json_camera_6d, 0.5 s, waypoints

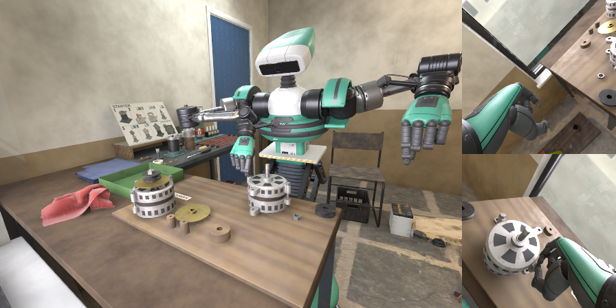R 61 76 765, 6 96 27, -27 28 -92, 1, tips 17 34 106, 19 57 108, 6 45 63, -10 42 56, -22 41 51. L 404 6 495, 5 97 25, 72 -21 66, 19, tips 15 -23 124, 15 -71 125, 6 -44 74, -10 -40 66, -21 -39 60. Base. Camera 371, -5 -97 -25
{"right": {"position": [0.061, 0.076, 0.765], "rotation": [0.962, 0.020, -0.271, -0.266, 0.278, -0.923], "gripper": 0.001, "thumb": [0.017, 0.034, 0.106], "index": [0.019, 0.057, 0.108], "middle": [0.006, 0.045, 0.063], "ring": [-0.010, 0.042, 0.056], "little": [-0.022, 0.041, 0.051]}, "left": {"position": [0.404, 0.006, 0.495], "rotation": [-0.687, -0.146, 0.712, 0.725, -0.209, 0.657], "gripper": 0.019, "thumb": [0.015, -0.023, 0.124], "index": [0.015, -0.071, 0.125], "middle": [0.006, -0.044, 0.074], "ring": [-0.010, -0.040, 0.066], "little": [-0.021, -0.039, 0.060]}, "base": [0.000, 0.000, 0.000]}

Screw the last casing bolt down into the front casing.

{"right": {"position": [0.061, 0.076, 0.764], "rotation": [0.450, 0.209, -0.868, -0.891, 0.174, -0.420], "gripper": 0.001, "thumb": [0.019, 0.042, 0.102], "index": [0.020, 0.048, 0.103], "middle": [0.006, 0.044, 0.063], "ring": [-0.010, 0.043, 0.056], "little": [-0.021, 0.041, 0.052]}, "left": {"position": [0.404, 0.006, 0.495], "rotation": [-0.687, -0.146, 0.712, 0.725, -0.209, 0.657], "gripper": 0.019, "thumb": [0.015, -0.023, 0.124], "index": [0.015, -0.071, 0.125], "middle": [0.006, -0.044, 0.074], "ring": [-0.010, -0.040, 0.065], "little": [-0.021, -0.039, 0.060]}, "base": [0.000, 0.000, 0.000]}
